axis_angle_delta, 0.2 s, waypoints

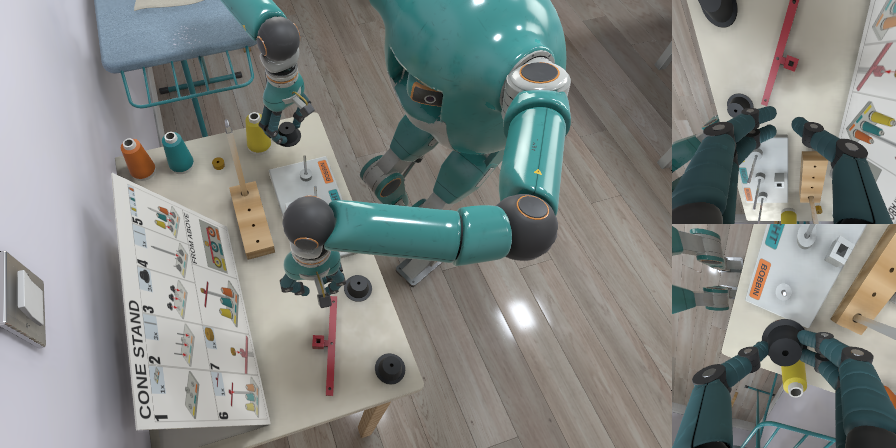R 426 -88 134, 0 0 -100, 99 12 0, 30, tips 0 -24 145, 12 22 146, -12 23 146. L 594 236 131, -1 0 -100, 92 -40 -1, 16, tips 0 17 145, 12 -16 147, -12 -16 146. Base. Camera 784 523 964, -31 -38 -87, -79 61 2

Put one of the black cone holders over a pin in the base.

right position: -0.3 1.9 -0.4; rotation: -0.15 0.97 -0.21 0.2; gripper: 1.5; thumb: 0.0 1.5 -0.5; index: 0.0 -1.2 -0.3; middle: 0.0 -1.2 -0.3
left position: 0.0 0.0 0.0; thumb: 0.0 0.0 0.0; index: 0.0 -0.1 0.0; middle: 0.0 0.0 0.0
base: 0.0 0.0 0.0
